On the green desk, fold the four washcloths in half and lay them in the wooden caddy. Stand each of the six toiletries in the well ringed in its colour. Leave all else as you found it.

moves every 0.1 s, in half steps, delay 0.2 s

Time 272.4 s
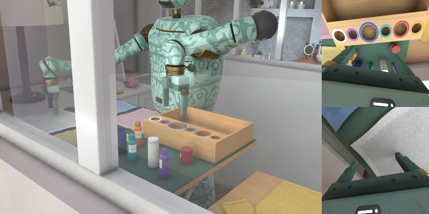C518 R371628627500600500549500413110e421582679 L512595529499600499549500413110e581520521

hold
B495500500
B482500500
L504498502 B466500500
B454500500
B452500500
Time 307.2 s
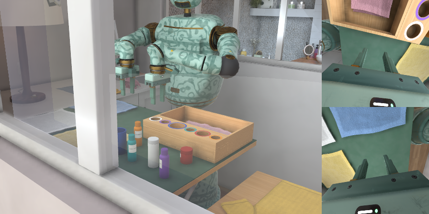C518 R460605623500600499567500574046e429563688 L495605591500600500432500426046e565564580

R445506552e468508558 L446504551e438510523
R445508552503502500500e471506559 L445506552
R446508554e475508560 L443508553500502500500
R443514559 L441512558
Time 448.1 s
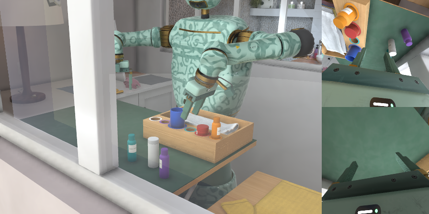C518 R449599618500600500600500509110e433551688 L521591502472593524435501424052e608533511

L447516490482502481500
L447516490484500485500
L448518489486500486500
L448520489487500488500
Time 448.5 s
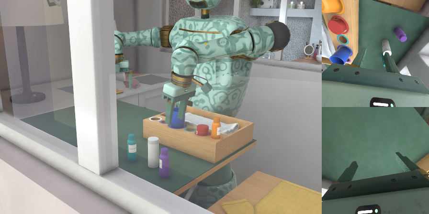C518 R449599618500600500600500509110e433551688 L509594500487598512433500426052e588528510

L450524490490500488500
L453526490491500489500
L464526491492500494500
L476524494495500497500
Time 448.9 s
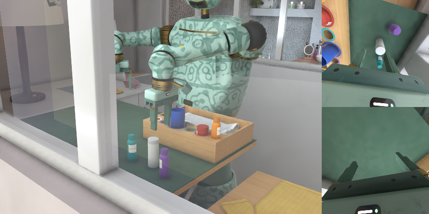C518 R449599618500600500600500509110e433551688 L498599498497600504433501426052e570528512

L489514496496500498500
L497504500
hold
hold
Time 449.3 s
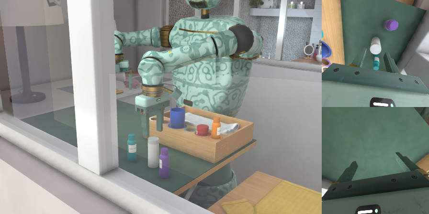C518 R449599618500600500600500509110e433551688 L494603496500600500433500426052e561531514

L500512500
L500526500
L501534502
L503534500
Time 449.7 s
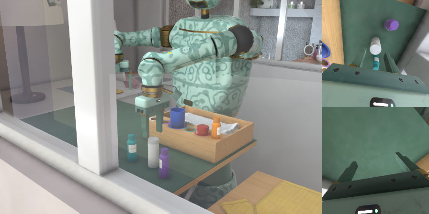C518 R449599618500600500600500509110e433551688 L494605497500600500433500426052e561531514

L501534502e493512501
L501534502
L500530500
L503528500
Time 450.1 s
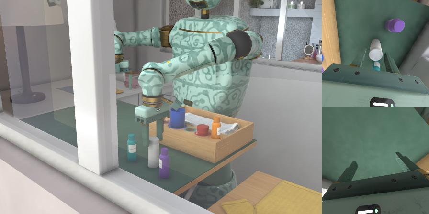C518 R449599618500600500600500509110e433551688 L494613497500600500433500425052e560535514

L501522502
L500514500
L500508500
hold
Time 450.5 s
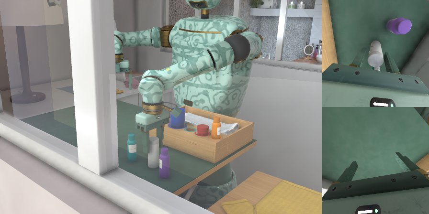C518 R449599618500600500600500509110e433551688 L494618496500600500433500426052e559538514

hold
hold
L501498502500500500497
L501498502500500500497
L500498500500500500497
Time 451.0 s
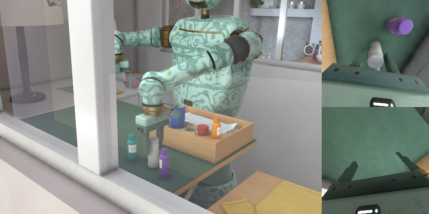C518 R449599618500600500600500509110e433551688 L494619496500600500433500426052e559539514

hold
L501500502500500500497
L501500502
L501498502500500500497
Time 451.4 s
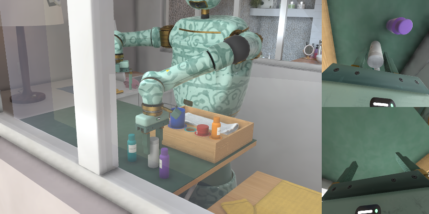C518 R449599618500600500600500509110e433551688 L494619496500600500433500426046e559539514

hold
L500498500500500500497
hold
L501500502500500500497
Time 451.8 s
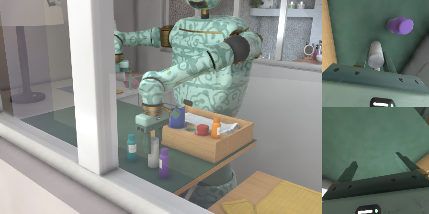C518 R449599618500600500600500509110e433551688 L494619497500600500433500426040e559538514

hold
L501500502500500500497
hold
L500500500500500500497
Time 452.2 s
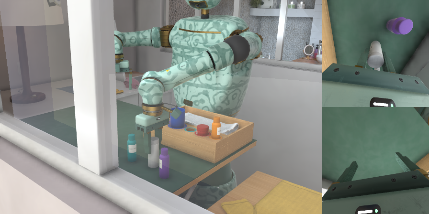C518 R449599618500600500600500509110e433551688 L494619497500600500433500426036e559538514

L500500500500500500497
L500500500500500500497
L501500502500500500497
L501500502500500500497
L501500502500500500497
L500496500501500502497
L501488502501500502497
L501480502500500500497
L500472503500500500497
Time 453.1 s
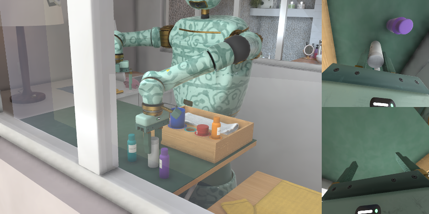C518 R449599618500600500600500509110e433551688 L494618496500600500433500426036e559538514

L500468503500500500497
L500466503500500500497
L501466507500500500497
L502466514500500500497
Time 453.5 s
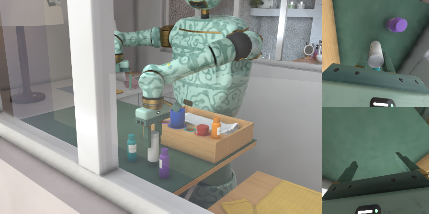C518 R449599618500600500600500509110e433551688 L493613497499600500433500425036e560536514

L501466526502500499497
L500466534500500497497e502468506
L499466545500500500497e502464506
L498466554500500500497
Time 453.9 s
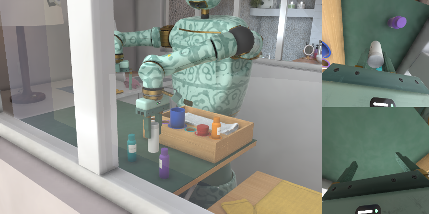C518 R449599618500600500600500509110e433551688 L494606501500600500433500425036e562532514

L500468555
L499474558
L496480561
L495484565
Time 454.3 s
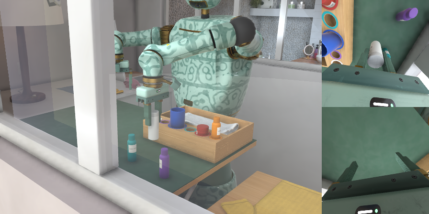C518 R449599618500600500600500509110e433551688 L493599512500600500433500425036e562525515

L493486569
L491486576500502500497
L491490576500500500497
L492492575500500500497e474474522
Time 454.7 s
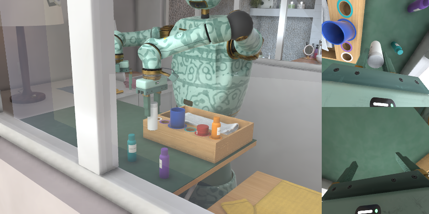C518 R449599618500600500600500509110e433551688 L492596526500600500433500426036e561520517

L498496572502500499497
L504498570502500499497
L507500564501500502497
L509502563501500502497
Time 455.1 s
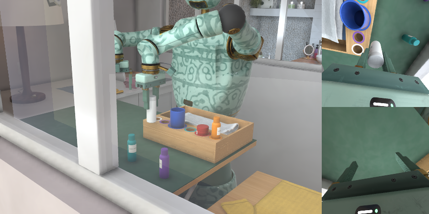C518 R449599618500600500600500509110e433551688 L491595542500600500433500426036e555515521

L511502556
L510504546
L510504533500500500497
L508506522500500500497
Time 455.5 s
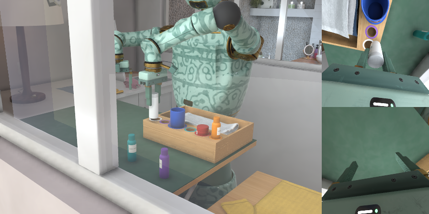C518 R449599618500600500600500509110e433551688 L493596554500600500433500426036e552513524

L507506515502500499497
L506508513502500499497
L505506509500500500497
L504504505500500500497
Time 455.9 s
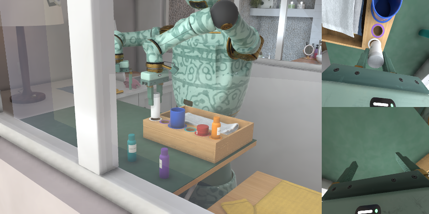C518 R449599618500600500600500509110e433551688 L494597559500600500433500425036e550512526

L503502503500500500497
L501502502500500500497
L501500502500500500497
L500498500500500500497
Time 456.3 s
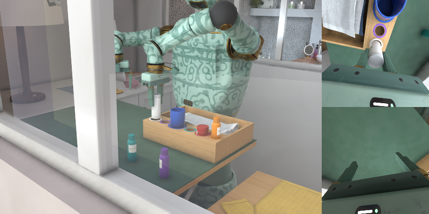C518 R449599618500600500600500509110e433551688 L494599560500600500433500425036e550512526

L500498500500500500497
L500498500500500500497
L500500500500500500497
L500500500500500500497
L500502500500500500497
L500502500500500500497
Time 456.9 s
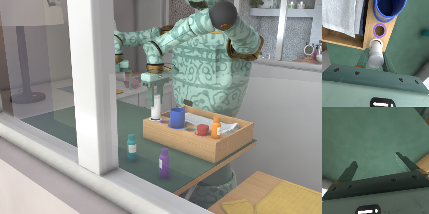C518 R449599618500600500600500509110e433551688 L494599560500600500433500425036e550513526

L502504499500500500497
L502506499500500500497
L501508502500500500497
L501506502498500501497
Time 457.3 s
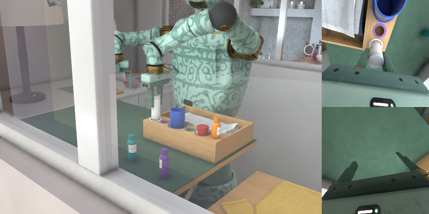C518 R449599618500600500600500509110e433551688 L494600559500600500433500426036e549513526

hold
L500498500
L500498500500500500497
L500498500500500500497
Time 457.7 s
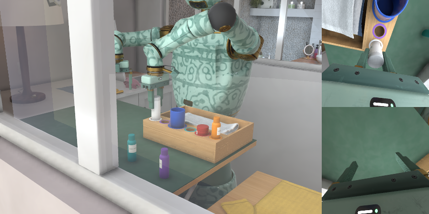C518 R449599618500600500600500509110e433551688 L494601559500600500433500425036e549514526

L501500502500500500497
L501502502500500500497
L501506502500500500497
L500510500500500500497
L500510500500500500497
L501510502500500500497
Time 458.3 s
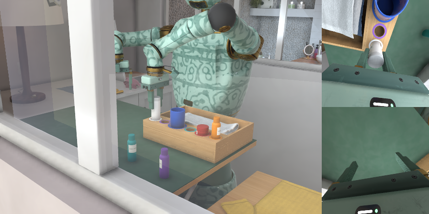C518 R449599618500600500600500509110e433551688 L494602559500600500433500425036e549514526

L501510502500500500497
L501508502500500500497
hold
L500500500500500500497
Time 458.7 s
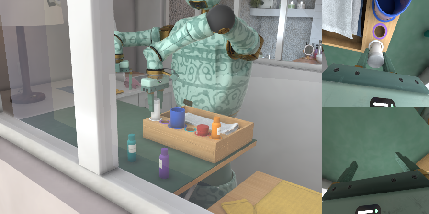C518 R449599618500600500600500509110e433551688 L494604560500600500433500425036e548516525

L500500500500500500497
L501498502500500500497
L503498500500500500497
L503498500500502500497
L500500500500500500497
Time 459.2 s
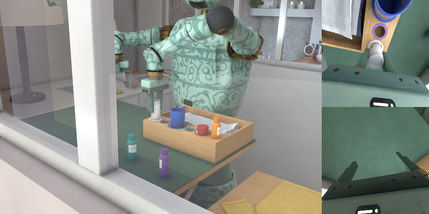C518 R449599618500600500600500509110e433551688 L494605560500600500433500425036e548516525

L500500500500500500516
hold
L501498502
hold
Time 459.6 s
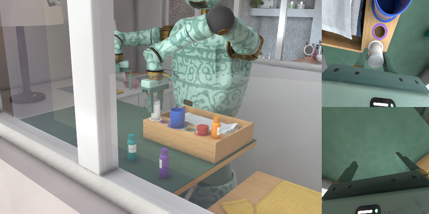C518 R449599618500600500600500509110e433551688 L494605559500600500433500426051e548516525

L501496502
L500490500
L500482500
L500474500
L502468499
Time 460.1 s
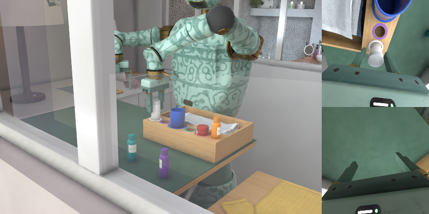C518 R449599618500600500600500509110e433551688 L494604560500600500433500426052e548516525

L502464499
L500464497
L497466497
L499476498
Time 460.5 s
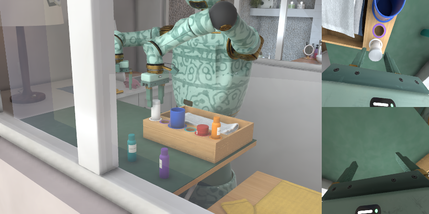C518 R449599618500600500600500509110e433551688 L494598559500600500433500426052e550512526

hold
hold
hold
hold
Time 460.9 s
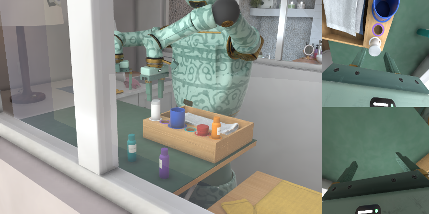C518 R449599618500600500600500509110e433551688 L494593559500600500433500426052e552510526

L501494483500498500500
L500488463500494500500
L502488443500490500500e527500485
L503494432500488500500e530504483
L505498425500486500500e533508480
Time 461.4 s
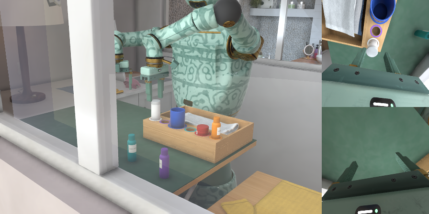C518 R449599618500600499600500509110e433551688 L494592555500600500434500425052e553510525

L505502420500484500500
L506504414498482501500e532530473
L509510406498480501497e531538471
L511512402500480500500
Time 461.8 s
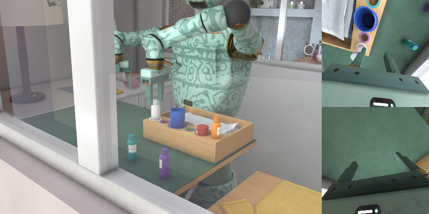C518 R449599618500600499600500509110e433551688 L494591540500600501442501418052e560512521

L512512403499480498500e523532481
L512512409497480500500e523538481
L510514410498482501500
L512516412498484501500
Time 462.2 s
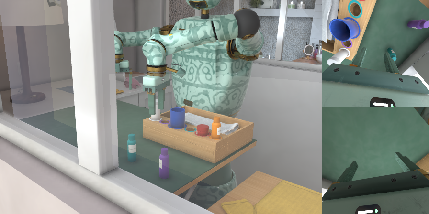C518 R449599618500600500600500509110e433551688 L497593519500600501455501411052e566520515

L513518413497484500500
L513520413497484500500
L513520413500484500500
L512522419500486500500
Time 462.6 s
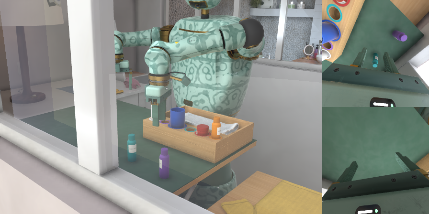C518 R449599618500600500600500509110e433551688 L499597500500600500467500406049e568526513

L511526430498488501500
L509526448498492501500
L506526466497496500500
L501528483497498500500
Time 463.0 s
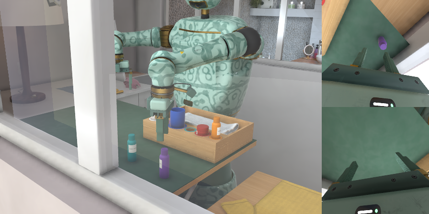C518 R449599618500600500600500509110e433551688 L502602483500600501477501403049e566533512

L499530496
L500534500e493512501
L500534503
L500536503
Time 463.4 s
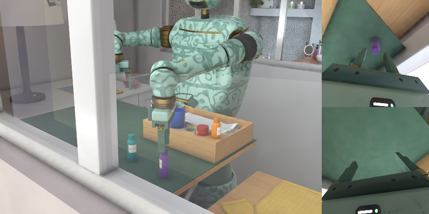C518 R449599618500600500600500509110e433551688 L502608478500600500479500402049e564538512

L500536503
L501534502
L500530500
L500524500
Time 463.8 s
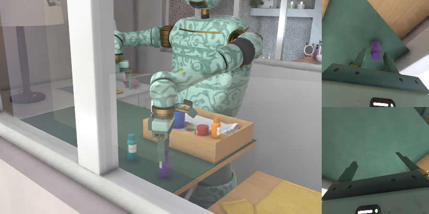C518 R449599618500600500600500509110e433551688 L502616478500600500479500402049e563541512

L501516502
hold
hold
hold
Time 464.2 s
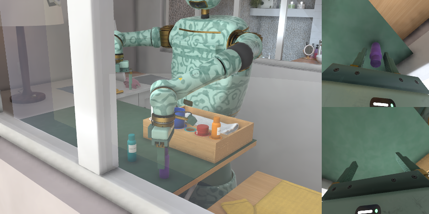C518 R449599618500600500600500509110e433551688 L502622478500600500479500402049e562544513

L500500500500500500497
L500500500500500500497
L500498500500500500497
hold
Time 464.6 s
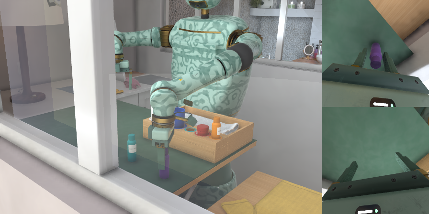C518 R449599618500600500600500509110e433551688 L502622478500600500479500402046e562544513

L501498502500500500497
hold
L502500499500500500497
hold
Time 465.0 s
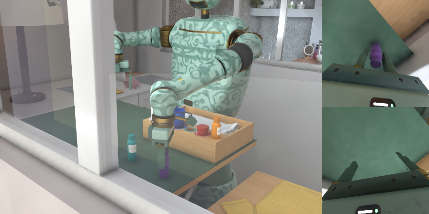C518 R449599618500600500600500509110e433551688 L502622478500600500479500402039e562544513

L501498502500500500497
hold
L500498500500500500497
L500500500
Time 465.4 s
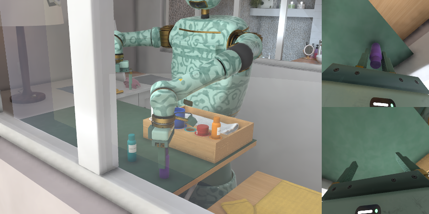C518 R449599618500600500600500509110e433551688 L502622478500600500479500402033e562545513

L501500502500500500497
hold
L501500502500500500497
hold
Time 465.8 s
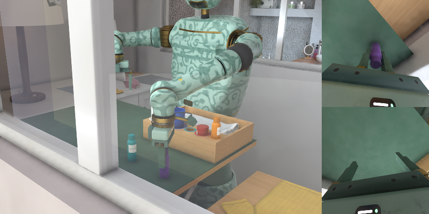C518 R449599618500600500600500509110e433551688 L502622478500600500479500402029e562545513

L500500500500500500497
L500500500500500500497
L500500500501500502497
L500500500501500502497
L500500500500500500497
L500496500500500500497
L501488502500500500497
